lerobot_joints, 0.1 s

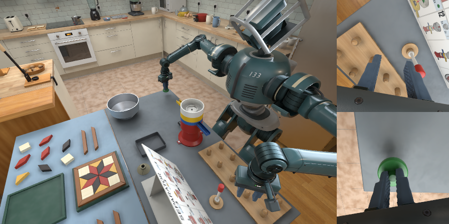R joints 82 110 -104 104 87 -68 -111, 239 -578 67, 1 -1 -100, 97 26 1, 11. L joints 98 72 -94 108 -87 92 -100, 420 360 203, 1 -1 -100, 71 -71 1, 38. Torso joints 365. Base. Camera 751 469 779, -35 -69 -64, -88 47 -4
{"right_j1.pos": 81.7, "right_j2.pos": 109.9, "right_j3.pos": -104.0, "right_j4.pos": 103.6, "right_j5.pos": 87.3, "right_j6.pos": -67.7, "right_j7.pos": -110.9, "right_grip.pos": 10, "left_j1.pos": 98.0, "left_j2.pos": 72.5, "left_j3.pos": -93.7, "left_j4.pos": 107.8, "left_j5.pos": -86.6, "left_j6.pos": 92.1, "left_j7.pos": -99.6, "left_grip.pos": 34, "t1.pos": 364.6, "forward.pos": 0.0, "left.pos": 0.0, "turn_left.pos": 0.0}

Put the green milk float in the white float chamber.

{"right_j1.pos": 81.5, "right_j2.pos": 111.1, "right_j3.pos": -98.4, "right_j4.pos": 111.9, "right_j5.pos": 86.5, "right_j6.pos": -73.4, "right_j7.pos": -103.7, "right_grip.pos": 6, "left_j1.pos": 98.0, "left_j2.pos": 72.4, "left_j3.pos": -93.7, "left_j4.pos": 107.8, "left_j5.pos": -86.6, "left_j6.pos": 92.1, "left_j7.pos": -99.6, "left_grip.pos": 34, "t1.pos": 364.6, "forward.pos": -0.1, "left.pos": 0.0, "turn_left.pos": 0.0}
